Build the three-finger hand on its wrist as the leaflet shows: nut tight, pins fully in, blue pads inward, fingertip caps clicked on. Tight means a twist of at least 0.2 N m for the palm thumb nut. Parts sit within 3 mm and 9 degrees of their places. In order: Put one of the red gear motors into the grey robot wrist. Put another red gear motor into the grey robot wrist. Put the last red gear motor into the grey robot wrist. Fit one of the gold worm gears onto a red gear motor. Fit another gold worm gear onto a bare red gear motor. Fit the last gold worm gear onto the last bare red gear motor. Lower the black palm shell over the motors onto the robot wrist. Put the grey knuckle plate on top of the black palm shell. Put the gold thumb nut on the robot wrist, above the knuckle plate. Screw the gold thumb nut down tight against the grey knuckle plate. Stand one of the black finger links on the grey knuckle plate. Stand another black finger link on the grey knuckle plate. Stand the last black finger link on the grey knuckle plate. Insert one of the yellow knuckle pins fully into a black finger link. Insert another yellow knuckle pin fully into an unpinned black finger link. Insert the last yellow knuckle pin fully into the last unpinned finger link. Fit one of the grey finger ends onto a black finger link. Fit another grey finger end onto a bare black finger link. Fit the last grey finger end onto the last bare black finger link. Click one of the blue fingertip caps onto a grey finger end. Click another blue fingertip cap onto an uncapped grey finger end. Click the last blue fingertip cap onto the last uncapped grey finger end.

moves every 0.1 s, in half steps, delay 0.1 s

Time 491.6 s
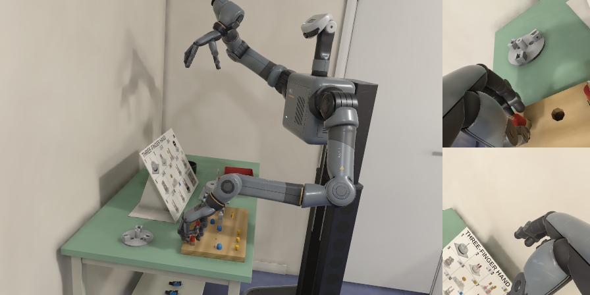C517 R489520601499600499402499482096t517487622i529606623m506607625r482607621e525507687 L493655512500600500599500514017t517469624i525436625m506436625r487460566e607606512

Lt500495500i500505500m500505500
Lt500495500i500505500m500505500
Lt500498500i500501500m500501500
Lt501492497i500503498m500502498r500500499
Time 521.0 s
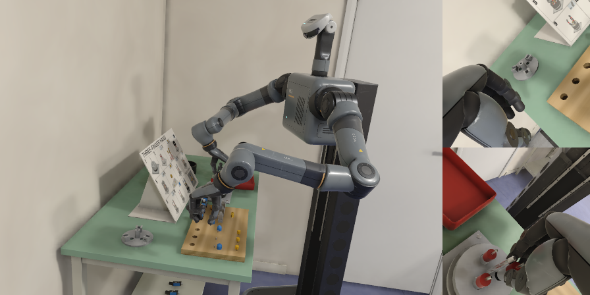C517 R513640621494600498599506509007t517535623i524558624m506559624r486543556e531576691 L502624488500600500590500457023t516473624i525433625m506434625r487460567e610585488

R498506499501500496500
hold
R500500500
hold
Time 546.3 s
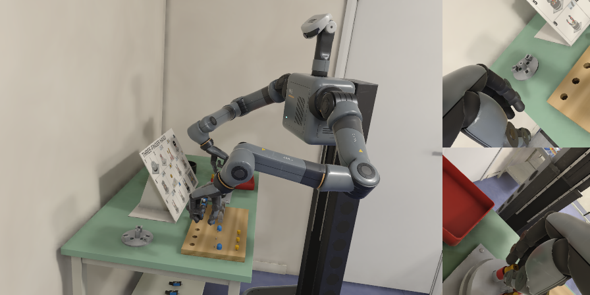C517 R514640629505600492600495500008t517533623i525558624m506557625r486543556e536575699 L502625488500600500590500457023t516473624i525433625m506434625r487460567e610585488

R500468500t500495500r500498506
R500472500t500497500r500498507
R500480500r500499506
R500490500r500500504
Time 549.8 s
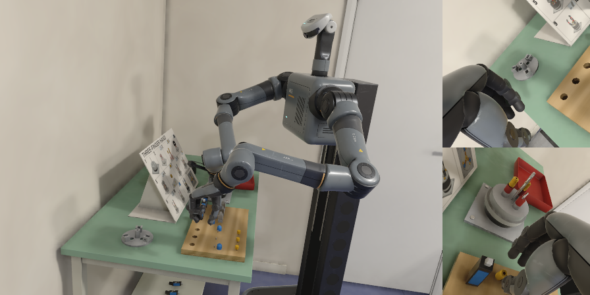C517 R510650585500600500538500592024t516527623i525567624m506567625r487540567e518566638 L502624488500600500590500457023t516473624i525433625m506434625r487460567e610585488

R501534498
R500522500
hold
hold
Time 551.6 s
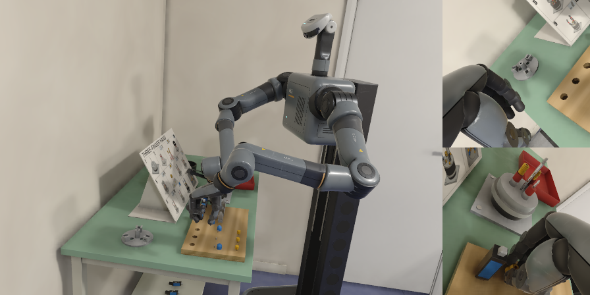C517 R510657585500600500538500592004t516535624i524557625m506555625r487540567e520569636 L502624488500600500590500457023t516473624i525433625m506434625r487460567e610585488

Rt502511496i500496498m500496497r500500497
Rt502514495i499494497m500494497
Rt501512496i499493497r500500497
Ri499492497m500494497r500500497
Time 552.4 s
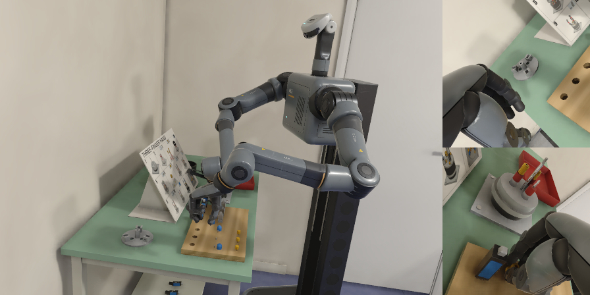C517 R510657585500600500538500592001t516538623i524557624m506555624r487541560e520569636 L502624488500600500590500457023t516473624i525433625m506434625r487460567e610585488

R500490500
R500480504500504500500
R503470510500510500500r500501498
R503462520501522498500
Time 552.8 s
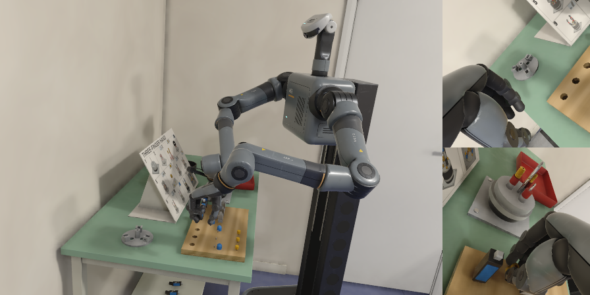C517 R510653585500600500541500591001t516538623i524557624m506555624r487542557e518567638 L502625488500600500590500457023t516473624i525433625m506434625r487460567e610585488

R502456533503538499500
R502456548503554499500e481480568
R504460560503566497500e485482585
R504462564503572497500e493482598
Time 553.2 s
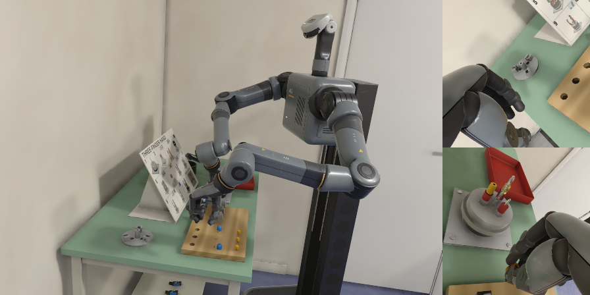C517 R511644595501600501572499570001t516538623i524557624m506555624r486542556e515564653 L502625488500600500590500457023t516473624i525433625m506434625r487460567e610585488

R506462567501576496500
R506462567501576496500
R506464567502576494500
R505468562500572494500
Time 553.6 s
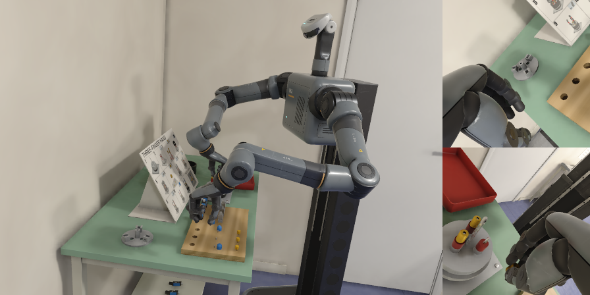C517 R512636609503600501598497521001t516538623i524557624m506555624r486542556e517560676 L502624488500600500590500457023t516473624i525433625m506434625r487460567e610585488

R505474558500566496500e534476598
R504486549499554497500e532474577
R504500534499538497500e526484553
R501510520499522497500e517498528
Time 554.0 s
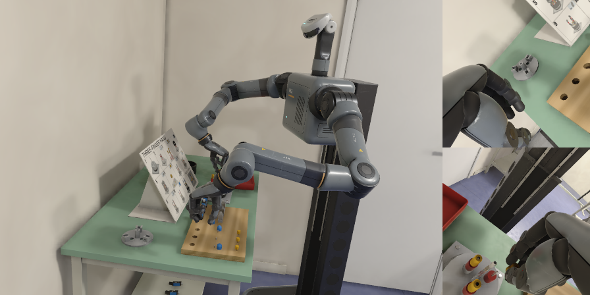C517 R513632619505600498598495482001t516538623i524557624m506555624r486542556e523555693 L502624489500600500590500457023t516473624i525433625m506434625r487460567e610585488

R499514508499510497500
R499512502
hold
hold
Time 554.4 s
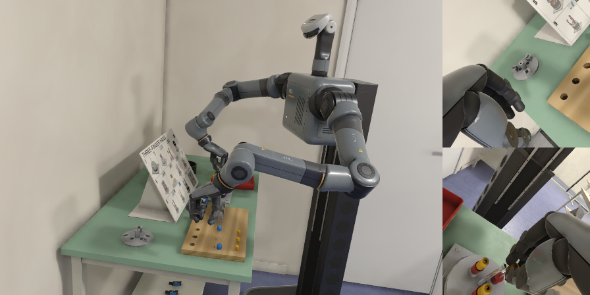C517 R513635620506600498597494477001t516538623i524557624m506555624r486542556e524556694 L502625488500600500590500457023t516473624i525433625m506434625r487460567e610585488

hold
R500504500502500501500
R500506500
R500508500503500499500
R500508500
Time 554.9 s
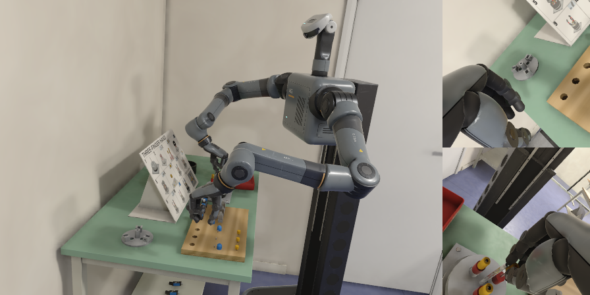C517 R513635620506600499597494477001t516538623i524557624m506555624r486542556e524557694 L502624488500600500590500457023t516473624i525433625m506434625r487460567e610585488

R501506498
R501506498
R502506501
R500504500
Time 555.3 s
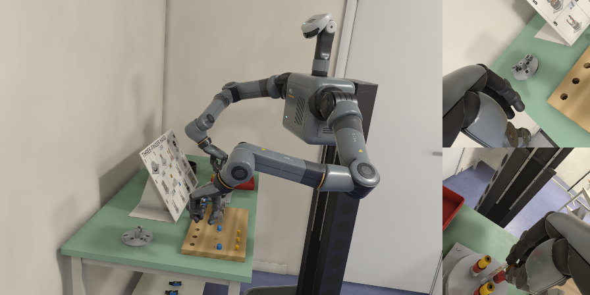C517 R513637620506600499597494477001t516538623i524557624m506555624r486542556e524558693 L502624488500600500590500457023t516473624i525433625m506434625r487460567e610585488

R500502500
hold
hold
hold
R500508500
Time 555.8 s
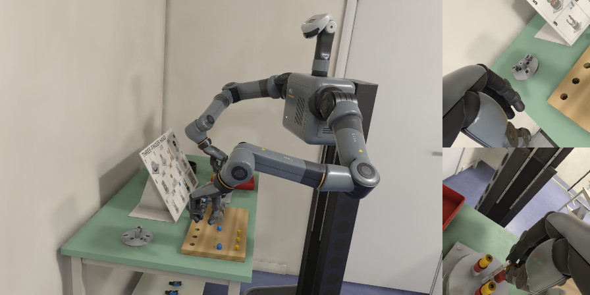C517 R513637620506600499597494477001t516538623i524557624m506555624r486542556e524558693 L502624488500600500590500457023t516473624i525433625m506434625r487460567e610585488

R500514500
R500518500
R500516500
R500510500
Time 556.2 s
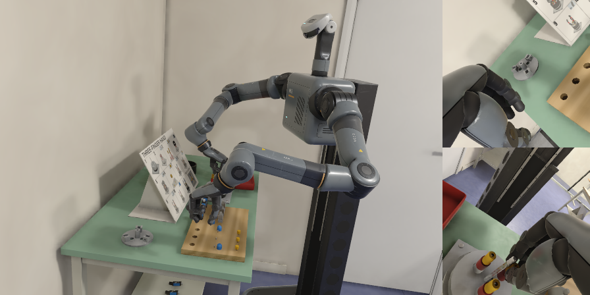C517 R513641620507600499597493477001t516538623i524557624m506555624r486542556e524560692 L502624488500600500590500457023t516473624i525433625m506434625r487460567e610585488

hold
hold
Rt501506498i500496499m500497499
R499500502t500501500i500499500m500499500
Rt500499500i500501500m500501500
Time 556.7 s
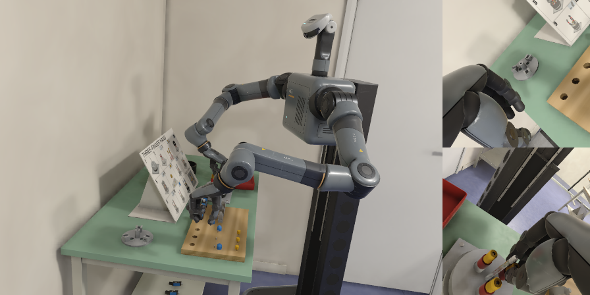C517 R513641620506600499597494477002t516537623i524557625m506555625r486542556e524560692 L502624488500600500590500457023t516473624i525433625m506434625r487460567e610585488

R500498500t500499500i500502500m500502500
R500490500t500498500i500502500m500502500
R500478500t500497500i500503500m500503500
R500462500t500494500i501506500m500508500r500499504
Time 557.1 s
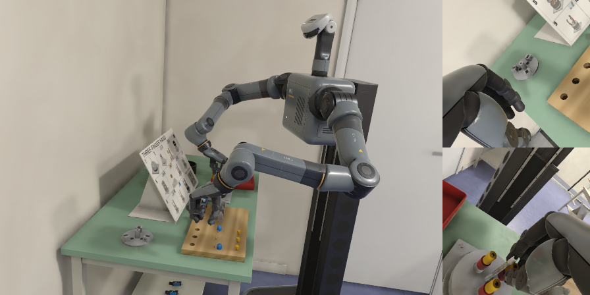C517 R513639620506600499597494477007t516534623i525560625m506557625r486542556e524559693 L502625488500600500590500457023t516473624i525433625m506434625r487460567e610585488

R500452500i500505500r500498506
R500458500r500498507
R502472501r500499506
R500484500r500500504
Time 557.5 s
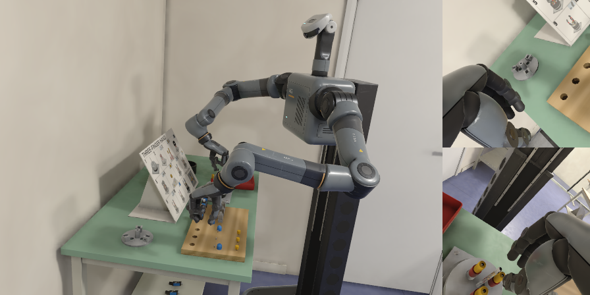C517 R513630620506600499597494477018t516530623i525564625m506565625r487540564e524555695 L502624488500600500590500457023t516473624i525433625m506434625r487460567e610585488

Rr500500503
hold
hold
Rt500497501i500504500
Rt500483502i502521500m500511501r500500506
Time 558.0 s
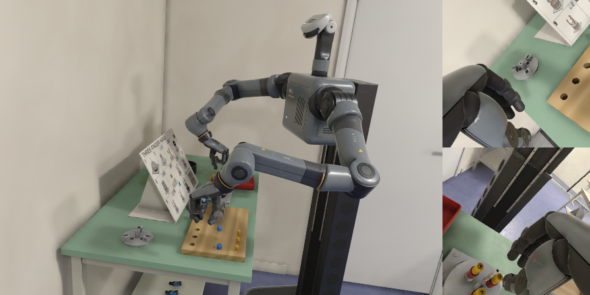C517 R513630620506600499597494477019t516529624i525565625m506565625r487540567e524555695 L502624488500600500590500457023t516473624i525433625m506434625r487460567e610585488

Rt500459499i504543495m500534499r500510528
Rt500447489i505550488m500554490r497548547
Rt501452481i504540484m500548485r494575535
Rt501471483m500534483r494574510
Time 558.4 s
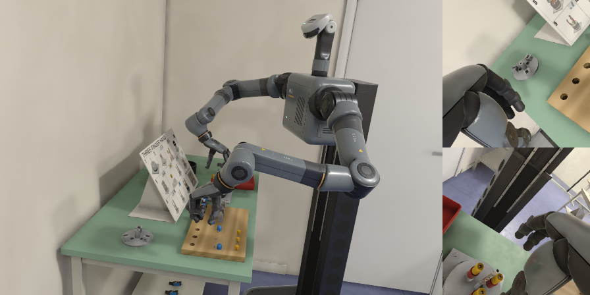C517 R513630620506600499597494477096t516476616i530617615m506615618r484581615e524555695 L502624488500600500590500457023t516473624i525433625m506434625r487460567e610585488

R500500500i501512491m500516490
Rm500507495
Rr499510494
R498502506500502500500t500505504i499495505m500494505r500499503
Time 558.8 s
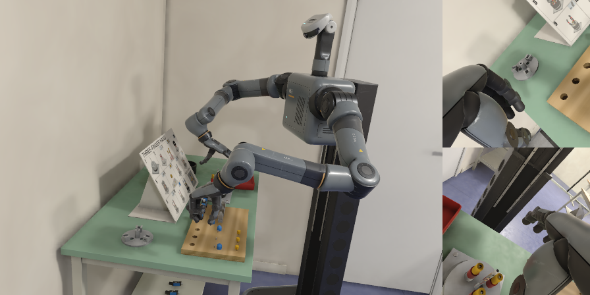C517 R513630620506600499597494477096t517464607i532629606m506631607r480626607e524555695 L502624488500600500590500457023t516473624i525433625m506434625r487460567e610585488

R496504516500506500500t500509508i499490509m500489509r500498503
R492506531502510501500t500505506i500500501m500500499
R489510549501516503500t500506504i500497502m500498501r501495504e523484535
R483514569499522502500t500501501i500496503m500496503e532480545
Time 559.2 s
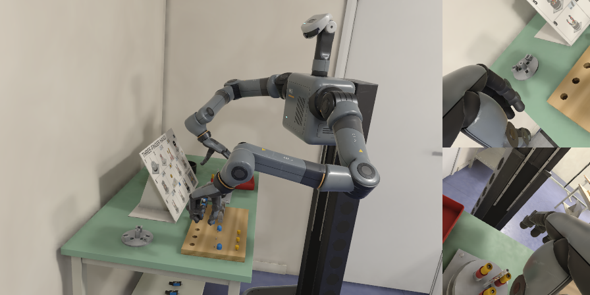C517 R511631626506600500595495470096t517471614i531625611m506626611r480623611e527553699 L502625488500600500590500457023t516473624i525433625m506434625r487460567e610585488

R478518586499528502500t500503502m500496504e540480551
R473520595501532503500m500496503e543476549
R470520598501532503500t500502501m500500499
R465518594501532503500t500499499m500498501
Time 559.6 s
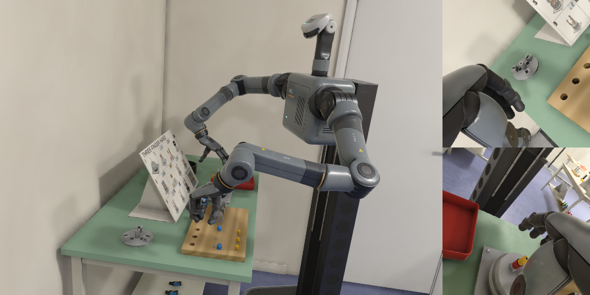C517 R505635646504600498586496449096t517474616i531619616m506621615r481620613e536549710 L502624488500600500590500457023t516473624i525433625m506434625r487460567e610585488

R455516590501532503500t500499499i500498500m500500501
R448514587501532503500t499504502i500496502m500498501
R442512585501532503500t499509505i500494503m500497501
R439512583503532503500
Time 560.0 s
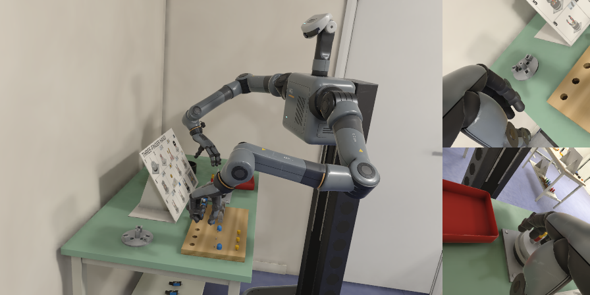C517 R494638665502600498571497430096t516477617i530615617m506619616r481620613e541548714 L502624488500600500590500457023t516473624i525433625m506434625r487460567e610585488

R437512582503530503500t500495497i500504498m500501500
R439514581502530501500t501498498i500502500m500498503r500496503e491506490
R439512581503532503500t501494496i501505497m500502500r500500499e486512488 Le499506504
R442510574503530503500r500501499e486518488
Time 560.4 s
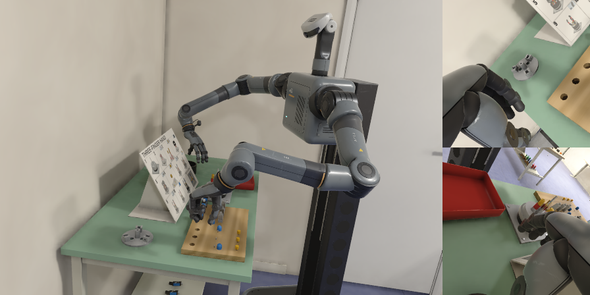C517 R480641683500600499553499415096t517477617i530617617m506618618r481618615e539550712 L502624488500600500590500457023t516473624i525433625m506434625r487460567e610585489

R453510563502524501500t500497499e485520483
R464506548502518501500
R477504532501512503500
R487504516501508503500
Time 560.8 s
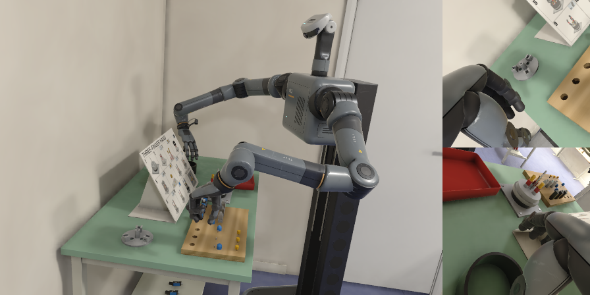C517 R472643693500600500540500408096t517474616i531619615m506620617r481620613e536554709 L502624488500600500590500457023t516473624i525433625m506434625r487460567e610585489

R495500507
hold
hold
hold
R500508500
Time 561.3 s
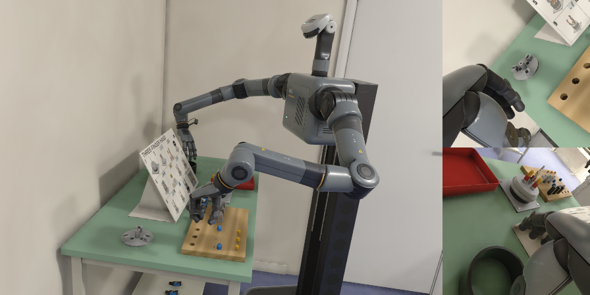C517 R472643694499600500539500408096t517474616i531619615m506620617r481620613e536554709 L502625488500600500590500457023t516473624i525433625m506434625r487460567e610585489

R498520499
R498534499501500498500
R498544499
R500548500
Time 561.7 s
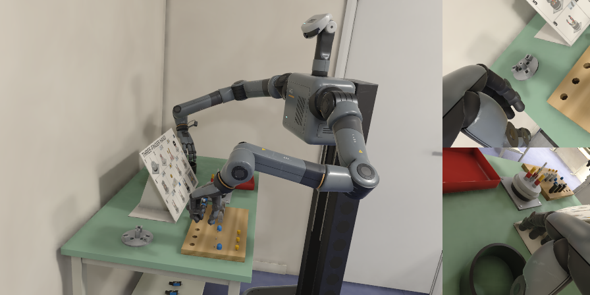C517 R471648694500600500539500408096t517474616i531619615m506620617r481620613e534559705 L502624488500600500590500457023t516473624i525433625m506434625r487460567e610585489

R500546500
R500534500
R500520500
R500508500
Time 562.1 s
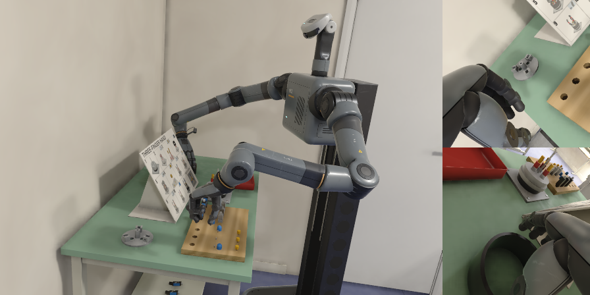C517 R471656694500600500539500408096t517474616i531619615m506620617r481620613e532564701 L502624488500600500590500457023t516473624i525433625m506434625r487460567e610585489

hold
hold
Rt500505502i500496503m500495504r501495503
hold
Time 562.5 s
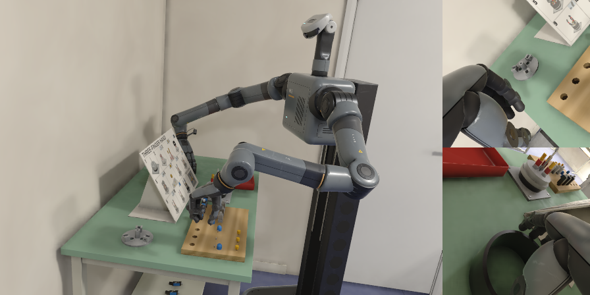C517 R471657694500600500539500408096t517475616i530618616m506619617r481619614e532564701 L502624488500600500590500457023t516473624i525433625m506434625r487460567e610585489

Rm500494503r500495503
Rt500503501i499496503m500493503r500496503
Ri500496503m500494503r500497503
Rt500502501i499495503r500496503
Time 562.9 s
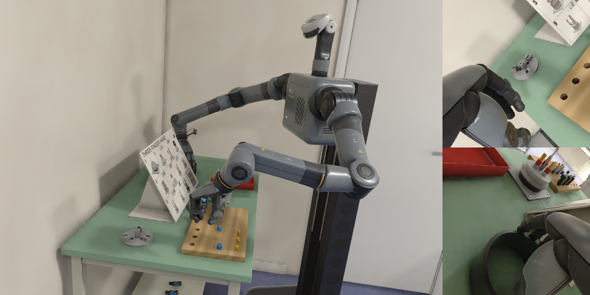C517 R471657694500600500539500408096t517480618i530613620m506611622r481613618e532564701 L502624488500600500590500457023t516473624i525433625m506434625r487460567e610585489

Rt500502501i499493504m500496503r501495503
Rt500502501i499494503m500495501r501494502
Rt500505503i500499501m500495501r501494501
Rt500503502m500495500r500495501
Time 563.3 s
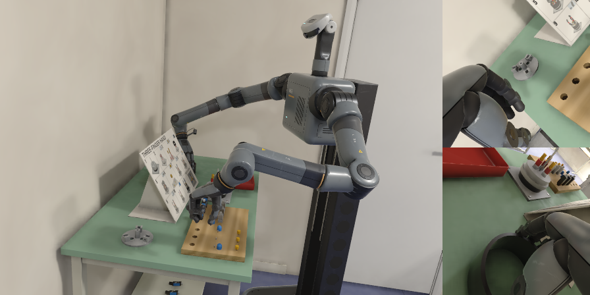C517 R471657694500600500539500408096t517481619i529608623m506606624r482606621e532564701 L502624488500600500590500457023t516473624i525433625m506434625r487460567e610585489

Rt500501500m500494500r501494500
Rt500507503i500495502m500498501
Rt500515505i499491504m500497501
Rt500523506i499488504m500495501r500499500
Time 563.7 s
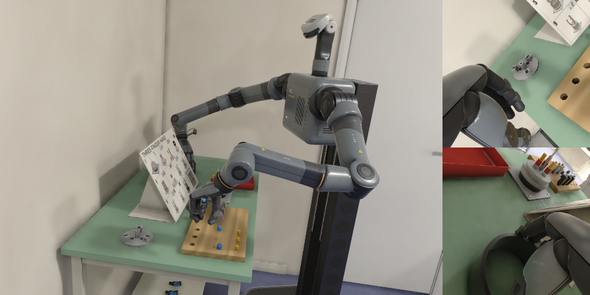C517 R471657694500600501539501408096t517482620i529607623m506605625r483600621e532564701 L502624488500600500590500457023t516473624i525433625m506434625r487460567e610585489

Rt500525506i499489504m500493501
Rm500492501
Ri499488504m500491501
Rt501521505m500490501
hold
R501500498
R500494500
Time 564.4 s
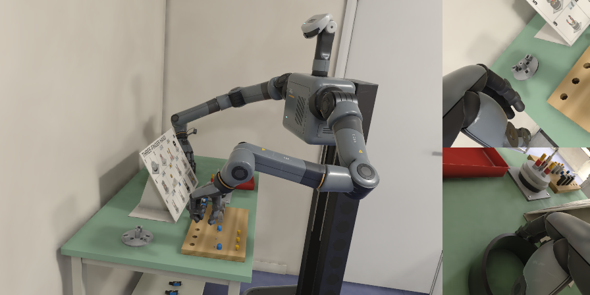C517 R471656694500600501539501408096t516484621i529607623m506605625r483600621e532564701 L502624488500600500590500457023t516473624i525433625m506434625r487460567e610585489

R500482500
R501464498
R505446493500502500500e513460533
R510430487500504500500e522444541
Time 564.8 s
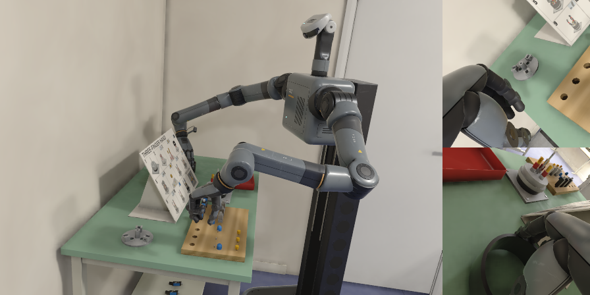C517 R471651694500600501539501408096t516485621i529606623m506606625r483600621e534559706 L502625488500600500590500457023t516473624i525433625m506434625r487460567e610585489

R513418477498504499500e530438542
R522410468498506499500e539434543
R526412457500508500500
R533422444500508500500
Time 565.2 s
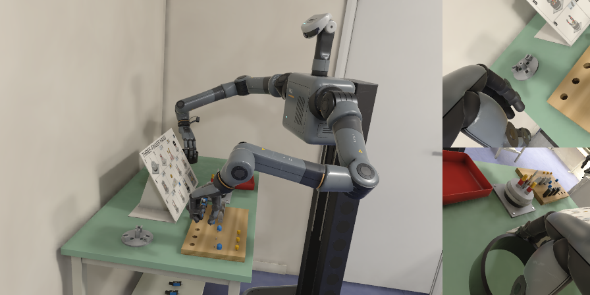C517 R475633688500600501535501406096t516485621i529606623m506606625r483600621e542544715 L502624488500600500590500457023t516473624i525433625m506434625r487460567e610585489

R540440432498508499500
R545458421498510499500
R550476412498510499500
R554486408498508499500t502521505
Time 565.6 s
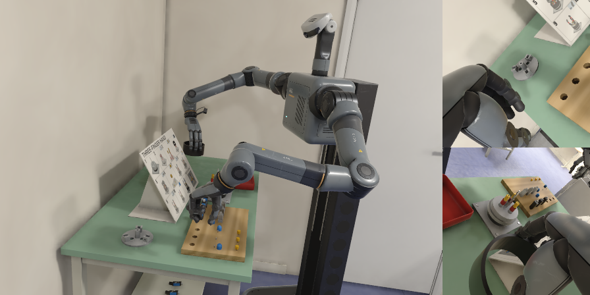C517 R484622673499600501528501404096t516485621i529606623m506606625r483600621e550536720 L502625488500600500590500457023t516473624i525433625m506434625r487460567e610585489

R558490405498508499500
R558492405500508500500e506480500
R558492405500508500500e501484498
R556490404498508499500e500498500
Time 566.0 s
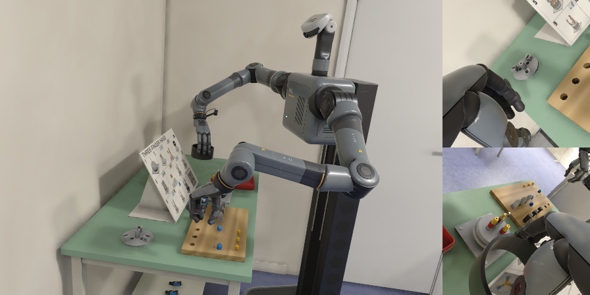C517 R496620653500600501522501403096t517485621i529606623m506605625r483600621e552532720 L502625488500600500590500457023t516473624i525433625m506434625r487460567e610586489

R557492406498508499500e494504498
R556496408500508500500
R547502420499508502500
R539514436497506501500
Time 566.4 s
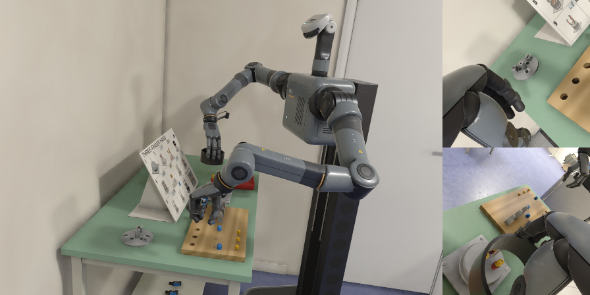C517 R508619633500600501516501401096t517485621i529606623m506605625r483600621e549534719 L502624488500600500590500457023t516473624i525433625m506434625r487460567e610585489

R526530457
R513544477500502500500
R505554493
R500558500
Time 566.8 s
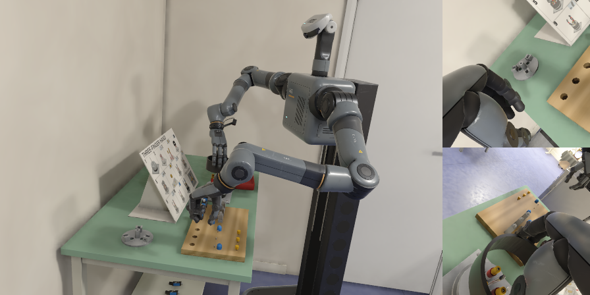C517 R513627625500600501514501401096t517485621i529606623m506605625r483600621e545541718 L502624488500600500590500457023t516473624i525433625m506434625r487460567e610585489

R500554500
R500548500
R500538500
R499526502
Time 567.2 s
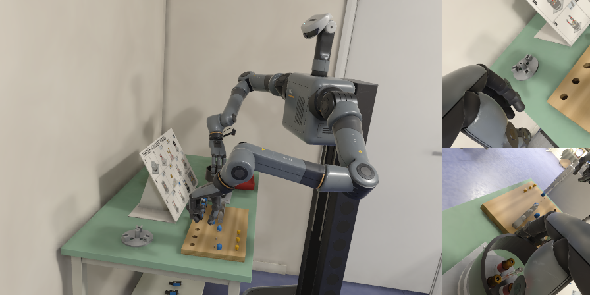C517 R513638625500600501514501401096t517485621i529606623m506605625r483600621e544547716 L502624488500600500590500457023t516473624i525433625m506434625r487460567e610585489

R499514502
hold
hold
Rt501520505i500490503m499490501
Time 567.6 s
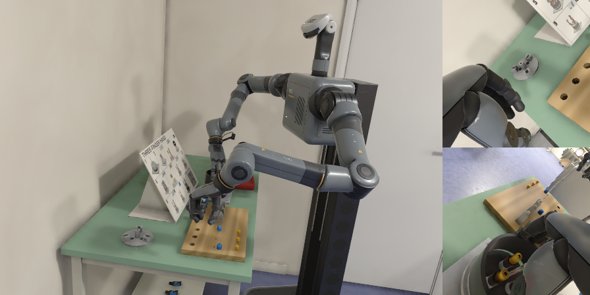C517 R512641625500600501514501401096t517485621i529606623m506605625r483600621e543548716 L502624488500600500590500457023t516473624i525433625m506434625r487460567e610585489

hold
hold
R500502500499500497500e496496499
R500504500500500496500e493500495
R500506500500500494500e491500494
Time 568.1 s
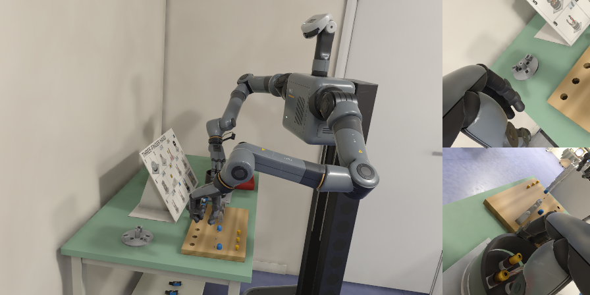C517 R513641625501600500514500401096t517485621i529606623m506606625r483600621e543548715 L502624488500600500590500457023t516473624i525433625m506434625r487460567e610585489

R500506500500500494500
R501504498
R499504497
R500506500
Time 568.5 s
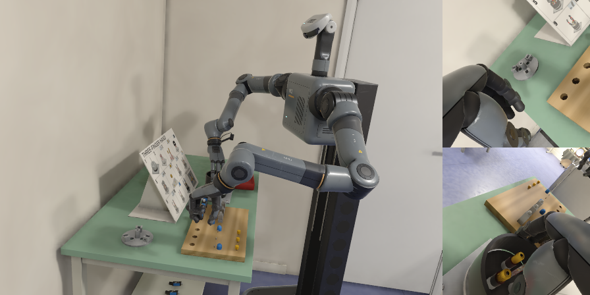C517 R513642625504600501514500401096t517485621i529606623m506606625r483600621e541549714 L502625488500600500590500457023t516473624i525433625m506434625r487460567e610585489

R499506502
hold
hold
hold
